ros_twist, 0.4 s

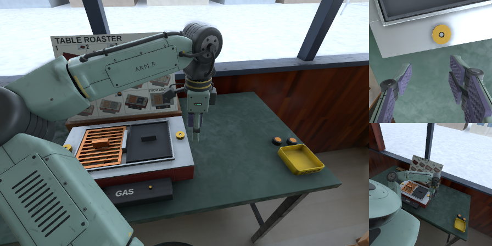R 595 -109 136, 0 0 -100, 98 -19 0, 56. Base. Camera 240 -14 477, 75 -13 -65, -17 -99 0

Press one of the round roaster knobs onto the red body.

twist: {linear: {x: 0.011, y: -0.272, z: -0.047}, angular: {x: 0.01, y: 0.00, z: -0.28}}
gripper: {position: 0.056}
cmd_vel: {linear: {x: 0.000, y: 0.000}, angular: {z: 0.000}}
